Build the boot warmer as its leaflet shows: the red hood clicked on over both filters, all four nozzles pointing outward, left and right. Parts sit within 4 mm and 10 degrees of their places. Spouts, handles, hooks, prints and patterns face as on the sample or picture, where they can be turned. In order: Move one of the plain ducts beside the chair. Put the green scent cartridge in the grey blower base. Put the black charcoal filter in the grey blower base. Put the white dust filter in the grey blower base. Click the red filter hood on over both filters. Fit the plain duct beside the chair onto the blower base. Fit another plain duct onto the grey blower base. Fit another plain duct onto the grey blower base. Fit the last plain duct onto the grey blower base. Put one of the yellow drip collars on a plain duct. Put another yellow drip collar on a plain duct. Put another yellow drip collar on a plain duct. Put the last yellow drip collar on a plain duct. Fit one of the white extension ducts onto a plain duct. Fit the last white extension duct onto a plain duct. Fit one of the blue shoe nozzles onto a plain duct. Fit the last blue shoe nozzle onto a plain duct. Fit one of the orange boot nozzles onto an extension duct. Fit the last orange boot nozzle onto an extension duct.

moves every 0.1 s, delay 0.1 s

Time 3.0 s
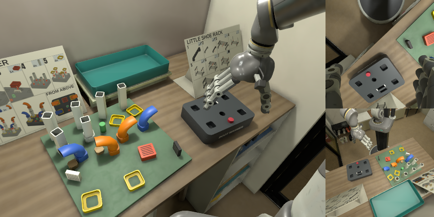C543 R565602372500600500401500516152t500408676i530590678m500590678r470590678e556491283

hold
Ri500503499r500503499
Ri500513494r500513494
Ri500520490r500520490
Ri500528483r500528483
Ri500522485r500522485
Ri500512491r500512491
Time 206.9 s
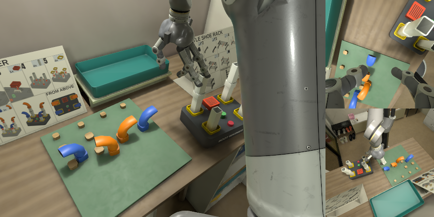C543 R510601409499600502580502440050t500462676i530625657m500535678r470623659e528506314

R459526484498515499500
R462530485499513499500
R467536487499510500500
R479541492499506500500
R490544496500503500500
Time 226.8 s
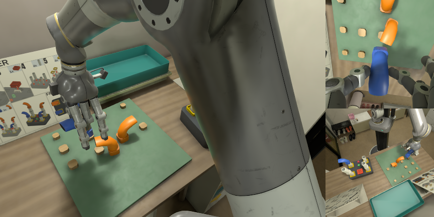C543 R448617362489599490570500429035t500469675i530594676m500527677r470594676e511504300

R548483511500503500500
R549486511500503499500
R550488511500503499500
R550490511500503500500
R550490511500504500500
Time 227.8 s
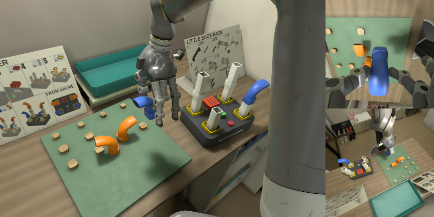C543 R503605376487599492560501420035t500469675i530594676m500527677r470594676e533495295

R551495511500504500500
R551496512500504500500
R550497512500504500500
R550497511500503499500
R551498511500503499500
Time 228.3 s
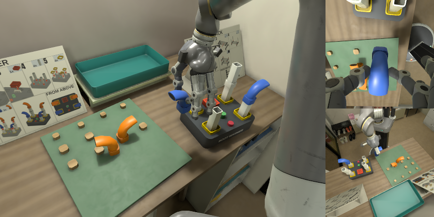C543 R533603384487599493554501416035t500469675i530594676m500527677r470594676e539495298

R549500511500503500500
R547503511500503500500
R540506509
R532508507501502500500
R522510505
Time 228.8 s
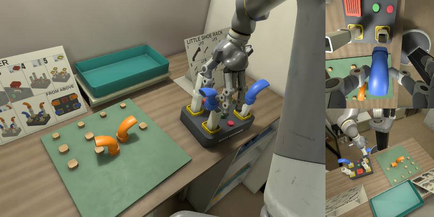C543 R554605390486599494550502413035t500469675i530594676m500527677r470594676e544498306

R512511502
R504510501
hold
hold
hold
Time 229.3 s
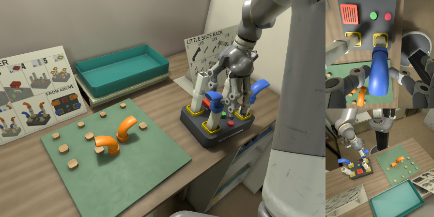C543 R557609391486599494550502413035t500469675i530594676m500527677r470594676e544499308

hold
R501500500
R503500502499500500500
R505501503
R505502504
R504502503499501500500
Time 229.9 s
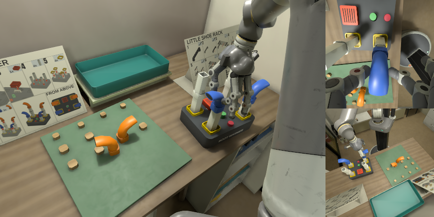C543 R559609392486599493549501413035t500469675i530594676m500527677r470594676e545500310

R503502502
R502504501
R501505501
R500505500
R500505500
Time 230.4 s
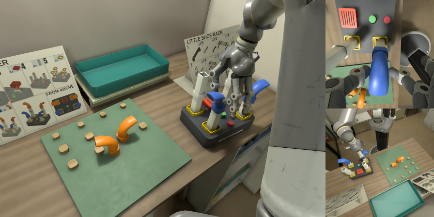C543 R560611393486599492549500413035t500469675i530594676m500527677r470594676e545501312

R500506500
R500506499
R500507499
R500507499
R500507499
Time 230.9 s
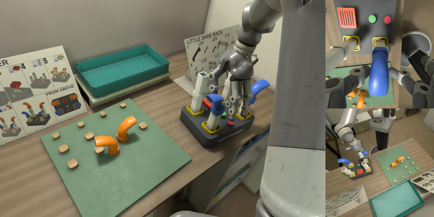C543 R559614392486599493549500413035t500469675i530594676m500527677r470594676e544502313

R500507499
R500508499
R500507499
R500507499
R500508500
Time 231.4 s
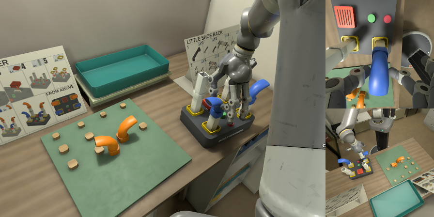C543 R559617392486599493549501413035t500469675i530594676m500527677r470594676e544502313

R500507500
R501507500
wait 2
R500504500t500508498m500488497
R500501500500500500500t500501500m500499500
R500501500t500499500m500501500
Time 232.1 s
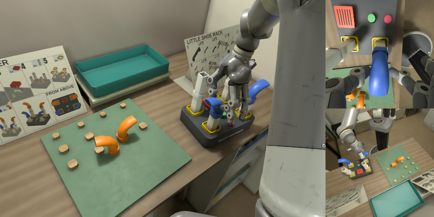C543 R559617392485599493549501413036t500469675i530594676m500529677r470594676e544502313

Rt500497500m500502500
Rt500496500m500503500
R500499500t500493500i500507497m500507500r500507497
R500492500t500493500i500515492m500507500r500517491
R500484500i500521488r500517491
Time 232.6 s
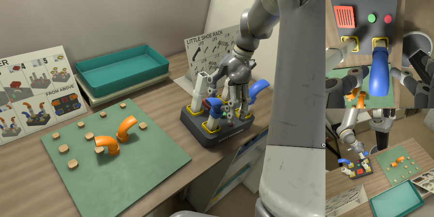C543 R559616392485599493549501413049t500463675i530601673m500535677r470601674e544502313

R501476500i500519488r500516490
R499470500i500515489m500501501r500513490
R492465498i500510493r500510492
R482465496i500506495r500508493
R467479493499501501500r500505495
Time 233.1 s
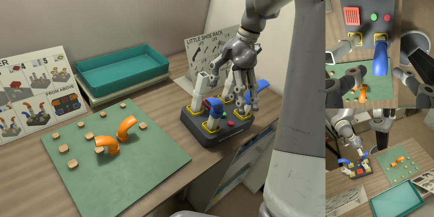C543 R554598391485599494548501412055t500460675i530624658m500538678r470622659e544498305

R455496491i500501499r500503497
R450508490499501501500
R449512490499501502500
R451515490499501502500
R452517490499502502500
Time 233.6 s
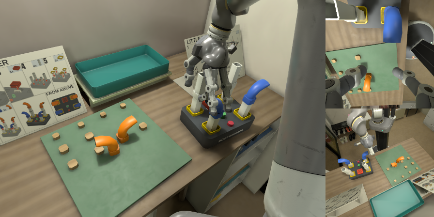C543 R529603385483598492547501411055t500460675i530624657m500538678r470624657e539496299

R452518490499502502500
R452519490499501502500
R452520490499501502500
R453520491
R453521490500501502500
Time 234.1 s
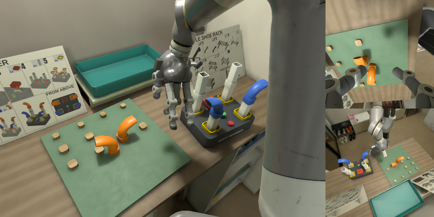C543 R502613379481598491544500410055t500460675i530624657m500538678r470624657e532498300

R454522490499502502500
R454522490499502502500
R455523491
R457524491500501502500
R461524492
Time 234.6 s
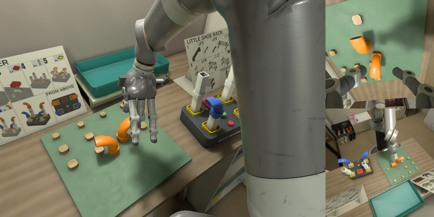C543 R477626372478597489542500409055t500460675i530624657m500538678r470624657e521502304

R470523494
R477521495500500501500
R486517497
R493513499
R498507499
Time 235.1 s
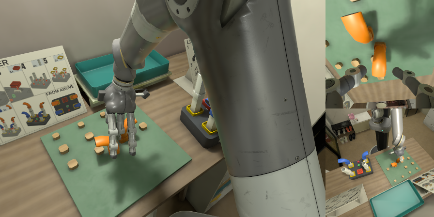C543 R466637370477597489541500409055t500460675i530624657m500538678r470624657e514507308

hold
hold
R500500500
hold
R500503500500501500500t500501500m500497499
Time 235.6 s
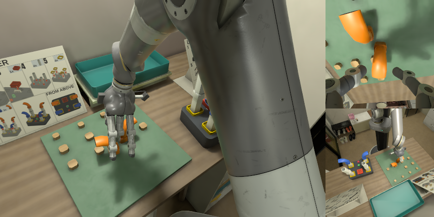C543 R466638370477597489541500409055t500460675i530624657m500538678r470624657e514507308

R501507499t500506500i500497503m500489498r500497503
R501513499t500502500i500501500m500496499r500500501
R500518500t500508499i500496503m500489498r500496504
R500523500t500499500i500501499m500504501r500501499
R501526500i500502498m500505501
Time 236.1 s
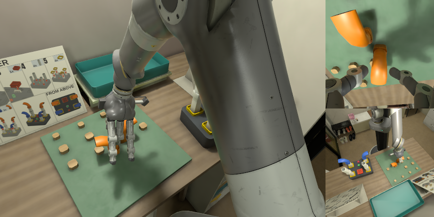C543 R466646369477597489541500409040t500465675i530619662m500529677r470622659e512510312

R501525500500501500500t500497501i500505496
R500522500i500505496
R500518500r500501499
R500513500i500501499
R500507500i500501499
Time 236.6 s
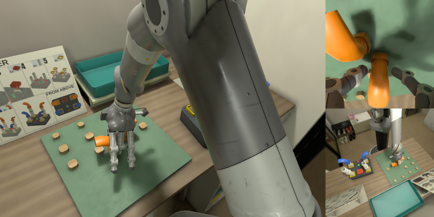C543 R466657370477597490540500408050t500462676i530623658m500535678r470624657e509516317

Ri500502498
hold
hold
Rt500504500i500502498m500496500
Rt500512500m500488500
Rt500504499i500501499m500495499r500499501
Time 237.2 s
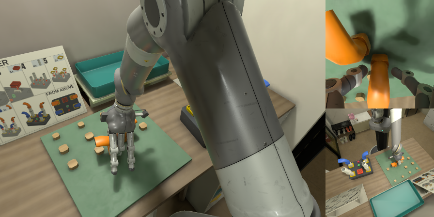C543 R466658369477597490540500408047t500464676i530623659m500533678r470625657e509516318

Rt500502500i500502498m500498500r500501500
Rt500505500m500496500
Rt500504500m500496500
Rt500505500m500496500r500499501
Rt500504499i500502498m500494498
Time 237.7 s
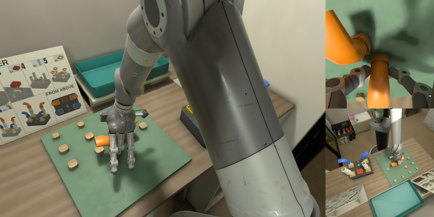C543 R466658369477597490540500408034t500470676i530622660m500527678r470624658e509516318

Rt500509497i500499501m500485495r500497503
Rt500514495i500495504m500476491r500492506
Rt500514495i500492506r500491508
Rt500515495i500491507m500477492r500492506
Ri500492506r500492506
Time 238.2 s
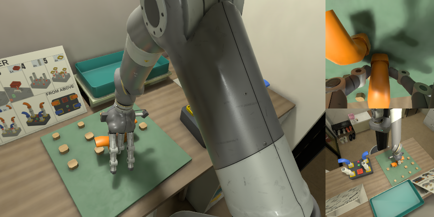C543 R466658369477597490540500408031t500472675i530614666m500526677r470615665e509516318

Ri500492505r500492505
Ri500496502r500492505
R501499500i500498501r500492505
R500493500i500495503r500492505
R500485500i500493504r500493504
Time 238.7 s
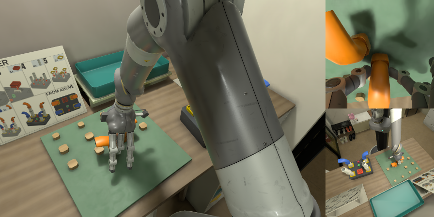C543 R466657369477597490540500408031t500472675i530606671m500526677r470603673e509516317

R500475500
R501468500
R508461504i500497501r500498500
R516457509
R525458514i500497501r500498501
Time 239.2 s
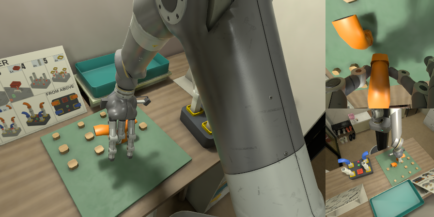C543 R469638371476597490540500408031t500472675i530598675m500526677r470597675e515507309

R532461518499499500500i500496501r500497501
R536465520499498500500
R538467521
R539469521500499500500
R540471522500498500500
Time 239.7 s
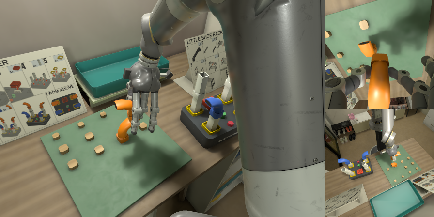C543 R491617384476597489542500409031t500472675i530594676m500526677r470594676e525502307

R541472523
R541473523499499500500
R542474523499498500500
R542475524500498500500
R542475524500498500500
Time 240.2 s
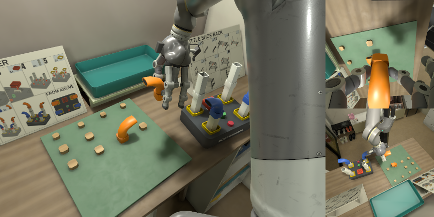C543 R511603396477596488545500411031t500472675i530594676m500526677r470594676e533503312

R543476523
R543477523500499500500
R543478524500498500500
R542481523
R540487522
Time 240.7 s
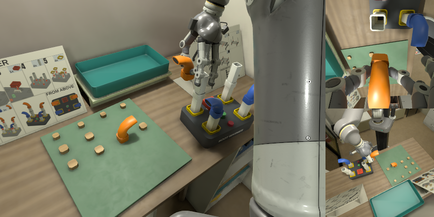C543 R534591410477596487547500412031t500472675i530594676m500526677r470594676e540508322

R533497518500499501500
R525507514
R513513508
R503513502
R500508499
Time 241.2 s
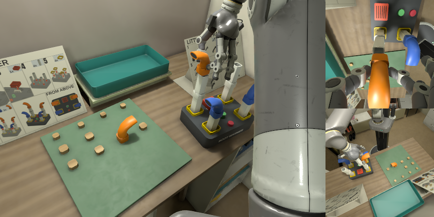C543 R545594417476596487548500412031t500472675i530594676m500526677r470594676e545514330

hold
hold
hold
hold
R501500502
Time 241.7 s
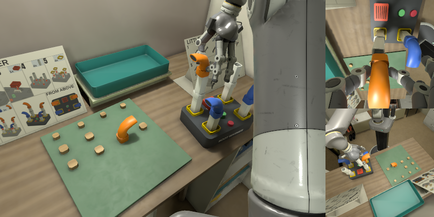C543 R545595417476596487548500412031t500472675i530594676m500526677r470594676e545514329

R503501504
R504501504
R504501504
R503501503
R503502503
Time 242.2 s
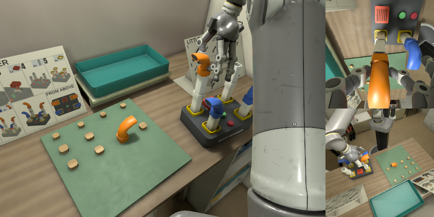C543 R547595419476596487548500412031t500472675i530594676m500526677r470594676e546516332

R502503503
R502504502
R501504500
R500505499
R500505499
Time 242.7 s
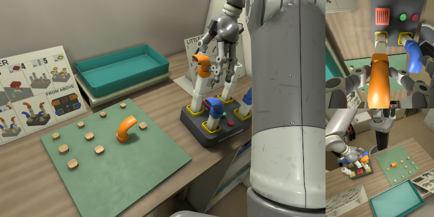C543 R548597420476596487548500412031t500472675i530594676m500526677r470594676e546517333

R500505500
R500506500
R500507498
R500507497
R500507498
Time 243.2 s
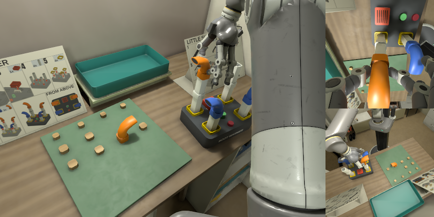C543 R548600419476596487548500412031t500472675i530594676m500526677r470594676e546517332

R500507498
R499508498
R499507499
R500507499
R500508500
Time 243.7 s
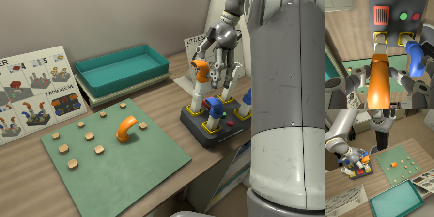C543 R547603418476596487548500412031t500472675i530594676m500526677r470594676e545517332

R500507500
R500507500
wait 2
R500504500t500508498m500487497
R500501500500500500500t500501500m500498500
R500500500t500499500m500501500
Rt500498500m500502500
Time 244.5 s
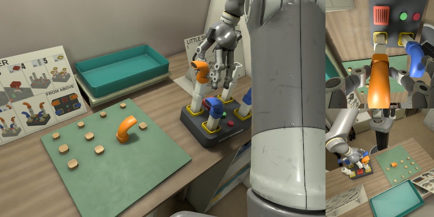C543 R547603418476596487548500412034t500471676i530594676m500528678r470594676e545517332

Rt500497500m500503500
R500499500t500493500i500507497m500507500r500507497
R500491500t500492500i500518490m500507500r500516491
R500482500t500494500i500518490r500517491
R500474500i500516490r500516490
R500467500i500512492r500513491
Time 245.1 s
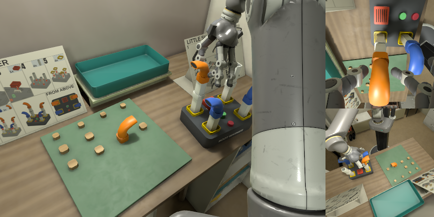C543 R547597418476596487548500412049t500463676i530611667m500535678r470610668e546515331

R500459500i500510492r500512491
R499454499i500508494r500509493
R490457495501499499500
R479468491501499498500
R466489486502498497500
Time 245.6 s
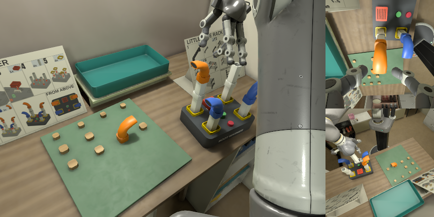C543 R545575417477597489549501413051t500462676i530625657m500536678r470624657e545511326

R458512483503497496500
R456524482503497495500
R458528483503497494500i500501499e484487477
R460530484504497494500
R460531484504497494500
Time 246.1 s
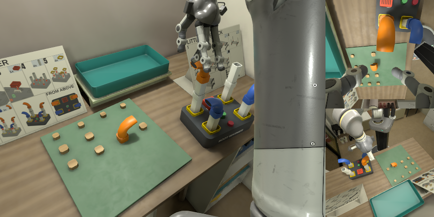C543 R523584407486599493553502415051t500462676i530624658m500536678r470625657e535503312

R460531483504497494500
R460532484504497494500
R461533484504497494500
R462533484503497494500
R462534484503496495500
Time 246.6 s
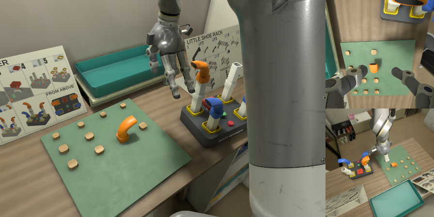C543 R501602398498600501558502419051t500462676i530623658m500536678r470625657e525502306

R463534485504497495500
R464534485503497495500
R464535485503497495500
R467536487503498496500
R471535487502498497500
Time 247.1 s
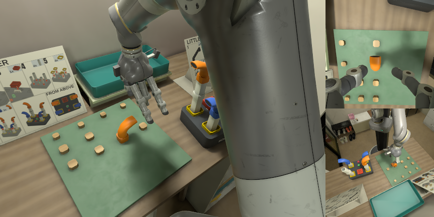C543 R480624388508599507563501422051t500462676i530623658m500536678r470625657e512507306

R477530490501499498500
R482525493501499498500
R489520496
R495515497
R499508499
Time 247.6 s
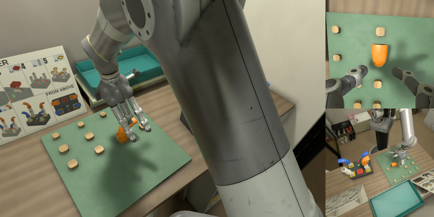C543 R471637384511599509564500424051t500462676i530623658m500536678r470625657e504512307

hold
hold
hold
R501504500
R500510500
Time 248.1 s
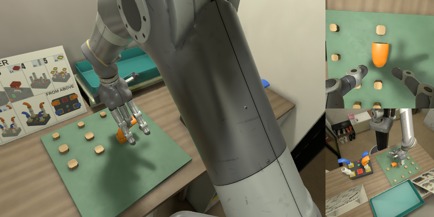C543 R471638384511599509564500424051t500462676i530623658m500536678r470625657e504513308

R500517500
R500521500
R500524500
R500525500e486512503
R501524499e483513500
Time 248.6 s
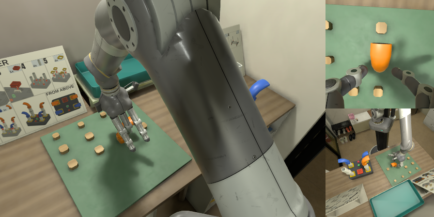C543 R471650384511599509564500423051t500462676i530623658m500536678r470625657e498518311

R500520499e486511499
R501514500e491508501
R501510500
R500505500
hold
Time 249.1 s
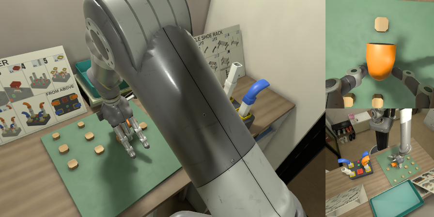C543 R471658384511599509564500424051t500462676i530623658m500536678r470625657e494522311

hold
hold
Rt500508500m500492500
Rt500512500m500489500
Rm500489500
Rt500504499i500500499m500495499r500499500
